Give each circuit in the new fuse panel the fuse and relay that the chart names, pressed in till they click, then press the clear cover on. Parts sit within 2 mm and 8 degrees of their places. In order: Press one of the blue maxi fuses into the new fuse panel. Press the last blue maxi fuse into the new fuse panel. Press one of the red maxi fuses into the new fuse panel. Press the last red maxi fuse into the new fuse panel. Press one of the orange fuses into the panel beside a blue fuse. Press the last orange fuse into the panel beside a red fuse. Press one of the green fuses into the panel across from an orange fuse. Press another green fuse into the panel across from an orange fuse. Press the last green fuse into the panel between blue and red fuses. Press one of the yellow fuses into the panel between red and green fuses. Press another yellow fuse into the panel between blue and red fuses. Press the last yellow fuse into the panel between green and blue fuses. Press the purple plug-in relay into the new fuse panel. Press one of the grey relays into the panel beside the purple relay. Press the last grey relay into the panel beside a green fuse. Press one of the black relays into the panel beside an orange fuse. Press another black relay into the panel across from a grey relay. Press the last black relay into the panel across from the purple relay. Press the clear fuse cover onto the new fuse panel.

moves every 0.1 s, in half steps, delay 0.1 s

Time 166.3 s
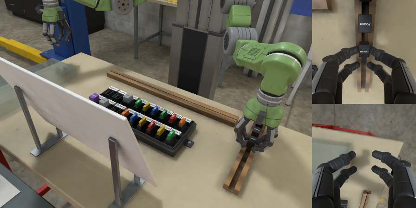C536 R391599504500600500538500592032t518476646i518524646m482524646r482476646e459561529 L571616370500600500584500445020t519518647i518482648m482485647r482513647e572570446

Lm500505500r500495500
Lm500505500r500495500
Lm500505500r500495500
Lm500505500
Lt500484493i500524489m500522488r500478487
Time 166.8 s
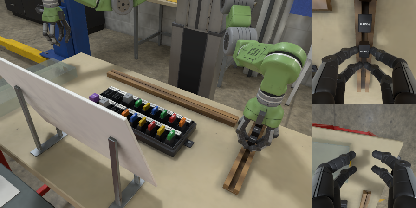C536 R391599504500600500538500592032t518476646i518524646m482524646r482476646e459561529 L571616370500600500584500445021t519518647i518482647m482492647r482506647e572570446

Lt500468483i500544472m500540469r500460468
Lt500459472i500553454m500549450r500451448
Li500552455r500452450
Li500553455m500548452
L501488502r500452451
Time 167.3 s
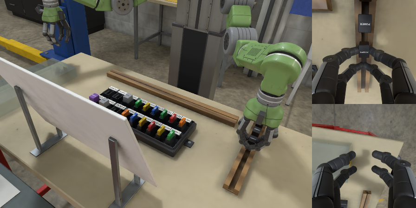C536 R391599504500600500538500592032t518476646i518524646m482524646r482476646e459561529 L571616370500600500584500445015t519515645i518484646m482495645r482503645e572570446

L501476502
L501462502
L498452504
L484444505
L464446511
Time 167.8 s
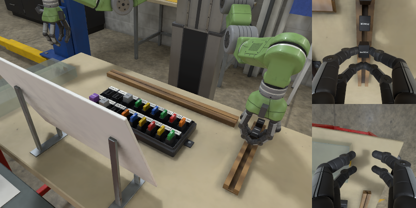C536 R391599504500600500538500592032t518476646i518524646m482524646r482476646e459561529 L570609370500600499584500445015t519515645i518484646m482495645r482503645e572568445

L432454520
L405468530502500499500
L388482533
L382494535
L381500536
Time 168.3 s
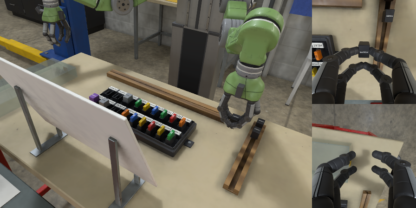C536 R391599504500600500538500592032t518476646i518524646m482524646r482476646e459561529 L552599375501600499584499445015t519515645i518484646m482495645r482503645e565564447

L381500536
L381500536
L382498535
L382498535
L382498535
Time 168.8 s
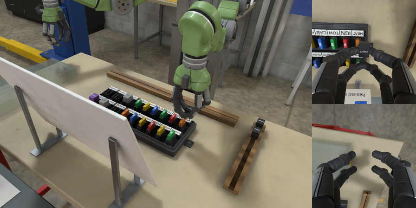C536 R391599504500600500538500592032t518476646i518524646m482524646r482476646e460561529 L517600385501600500584499445015t519515645i518484646m482495645r482503645e550564448

L381498536
L381496536
L382496535
L384498534
L386502533
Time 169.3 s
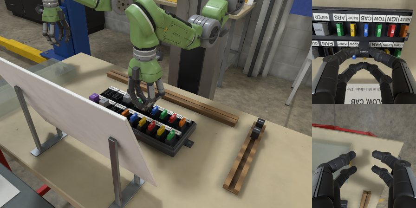C536 R391599504500600500538500592032t518476646i518524646m482524646r482476646e460561529 L489600393501600500584499446015t519515645i518484646m482495645r482503645e537563447

L394508532
L421516524
L450520515
L480518506
L497512499
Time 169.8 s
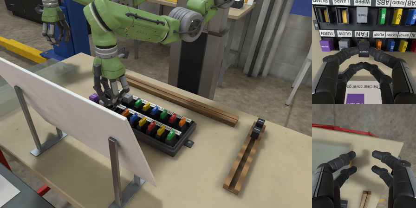C536 R391599504500600500538500592032t518476646i518524646m482524646r482476646e460561529 L464604400501600500584499445015t519515645i518484646m482495645r482503645e523557447

L504508500
hold
hold
hold
hold
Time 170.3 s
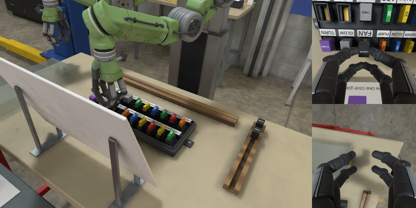C536 R391599504500600500538500592032t518476646i518524646m482524646r482476646e460561529 L464605400500600500584500445015t519515645i518484646m482495645r482503645e523558448

hold
L507498500
hold
hold
hold
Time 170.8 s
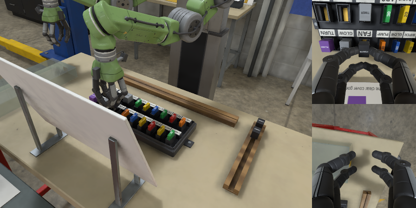C536 R391599504500600500538500592032t518476646i518524646m482524646r482476646e460561529 L465605400500600500584500445015t519515645i518484646m482495645r482503645e524558448

L504502500499500503500
L504506500499500506500
L504512500499500506500
L504514502
L504516502
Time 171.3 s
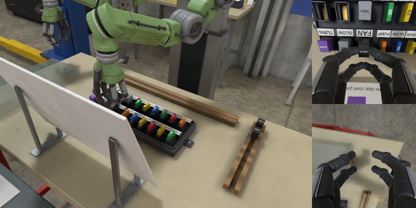C536 R391599504500600500538500592032t518476646i518524646m482524646r482476646e460561529 L465608400497600499584502445015t519515645i518484646m482495645r482503645e525560448

L503514501
hold
hold
L504506502
hold
hold
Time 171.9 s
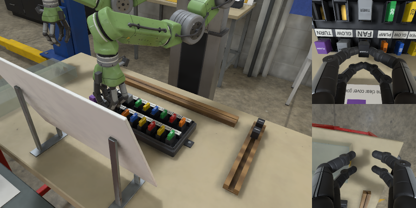C536 R391599504500600500538500592032t518476646i518524646m482524646r482476646e460561529 L465609400497600499584502445015t519514645i518484646m482495645r482503645e525560448

L506510501
L506516501
L504524502t500462475
L504530502
L507538503
L507544503t500462473
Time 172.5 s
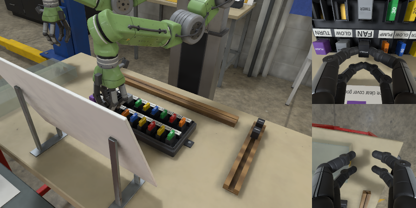C536 R391599504500600500538500592032t518476646i518524646m482524646r482476646e460561529 L464610399497600499584502445014t519514645i518484646m482495645r482503645e525560448

L504538502
hold
hold
hold
L506520501t499469483i500544471m500541467r500459466
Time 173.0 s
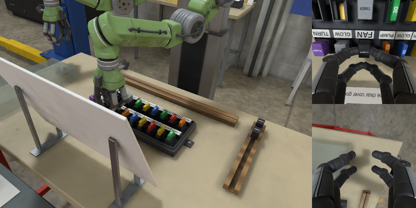C536 R391599505500600500538500592032t518476646i518524646m482524646r482476646e459561529 L464612400497600500584503445014t519515644i518485645m482495645r482503645e525559448

L506506501t500489496i500517494m500516492r500483492
L506502501t500501500i500501500m500500501r500500501
L506500501i500499500m500499500r500501500
L507498503t500501500m500499499r500501499
L505492504t500501500i500499500m500499499r500501499
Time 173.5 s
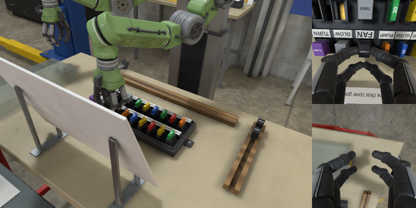C536 R391599504500600500538500592032t518476646i518524646m482524646r482476646e459561529 L464611399498600500584502445019t519517644i518482646m482492647r482506647e525560448

L504482502t500505500i500497500m500495499r500505499
L506472501t500505501i500498500m500494500r500507500
L519466497t500507501i500495500m500487500r500514500
L542468495t500504502i500497501m500489501r500513501
L575478488m500492501r500510501
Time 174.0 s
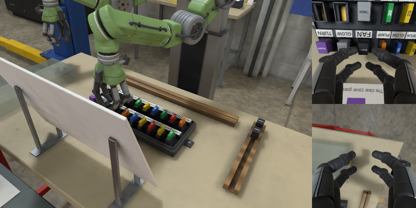C536 R391599504500600500538500592032t518476646i518524646m482524646r482476646e460561529 L467606399497600499584502445031t519524645i518478646m482483646r482516646e527561449

L605492483t500499501
L625500480t500498500m500498500
L631500478501500497500r500501500
L631500478
L631500478502500496500
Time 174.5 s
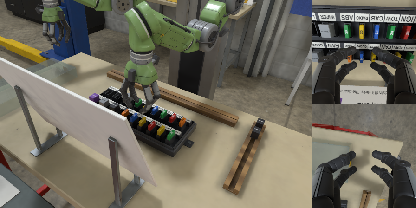C536 R391599504500600500538500592032t518476646i518524646m482524646r482476646e460561529 L491604395497600499584502445031t519524646i518477647m482477646r482523647e541568451

L631502478
L632502480
L632500480
L634500479501500497500
L633500477
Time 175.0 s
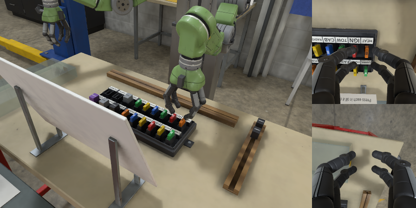C536 R391599504500600500538500592032t518476646i518524646m482524646r482476646e459561529 L524604390497600499584502445031t519524646i518477647m482477646r482523647e557570455

L631502478
L631500478500500496500
L632502480
L627506480
L619514481501500497500
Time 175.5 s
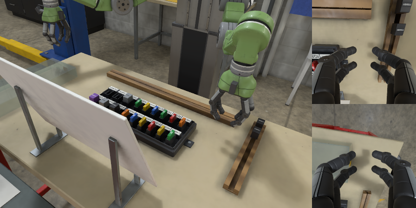C536 R391599504500600500538500592032t518476646i518524646m482524646r482476646e459561529 L561604384499600500584501445031t519524646i518477647m482477646r482523647e570569455

L590522485
L560528493
L528524496
L510518501
L501508502
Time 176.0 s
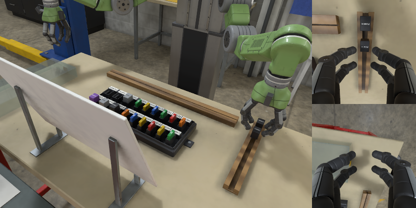C536 R391599504500600500538500592032t518476646i518524646m482524646r482476646e459561529 L578610380499600500584501445031t519524646i518477647m482477646r482523647e574572454

hold
L501500502
hold
L501502502
L501512502
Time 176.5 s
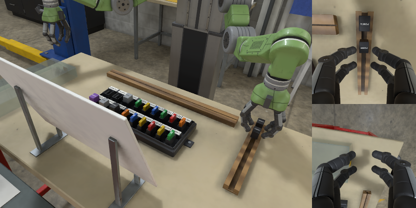C536 R391599504500600500538500592032t518476646i518524646m482524646r482476646e459561529 L578611381500600500584500445031t519524646i518477647m482477646r482523647e574572454

L501522502t499498500i500503500m500502500r500497500
L503524501t499496500i500505500m500505500r500495500
L503518501t500496500i500505500r500495500
L501510502t500496500i500505500m500505500r500495500
Lt500496500i500505500m500505500r500495500
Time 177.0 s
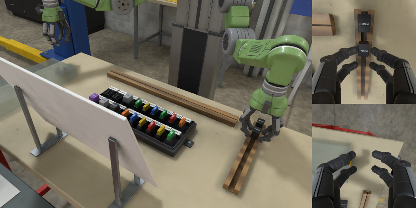C536 R391599504500600500538500592032t518476646i518524646m482524646r482476646e459561529 L578616380500600500584500445023t518520646i518481647m482481646r482519647e574574455

Lt500496500i500505500m500505500r500495500
Lt500501500i500500499m500505500r500495500
Li500500499m500505500r500494500
Lm500505500r500494500
Lm500505500r500494500
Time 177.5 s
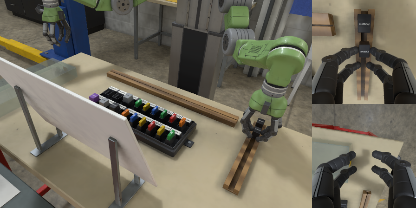C536 R391599504500600500538500592032t518476646i518524646m482524646r482476646e459561529 L578616381500600500584500445021t518519647i518482647m482487646r482512647e574574455

Lm500505500r500494500
Lm500505500
Lt500493498i500511497m500510496r500489495
Lt500476489i500534482m500532479r500467478
Lt500463477i500549463m500546458r500453456
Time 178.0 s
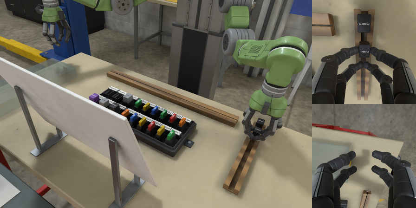C536 R391599504500600500538500592032t518476646i518524646m482524646r482476646e459561529 L578616381500600500584500445019t518518646i518483646m482493647r482506647e574574455

Lt500460472i500552456m500549451r500451449
L501496502
L501488502t500462474i500552456m500548453
L501478502r500452451
L501462502
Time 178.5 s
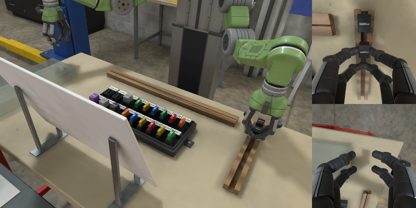C536 R391599504500600500538500592032t518476646i518524646m482524646r482476646e459561529 L578615380500600500584500445015t518515645i518485646m482495645r482503645e574574455

L499450503
L485444507
L466446514
L437454524
L410468534
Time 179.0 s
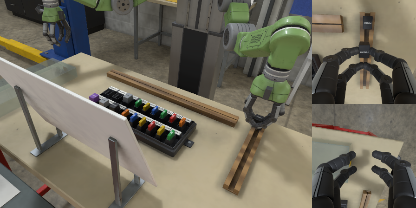C536 R391599504500600500538500592032t518476646i518524646m482524646r482476646e459561529 L574604382500600499584500445015t518515645i518485646m482495645r482503645e573568454

L393484540
L387494541
L385500543
L387500541
L387500541
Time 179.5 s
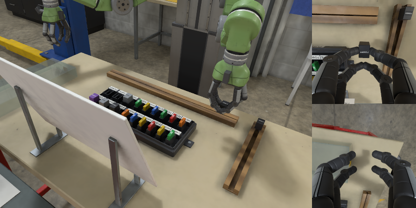C536 R391599504500600500538500592032t518476646i518524646m482524646r482476646e459561529 L548599391501600499584499445015t518515645i518485646m482495645r482503645e566565461

L387500541
L385500543
L386498541
L386498541
L386500541
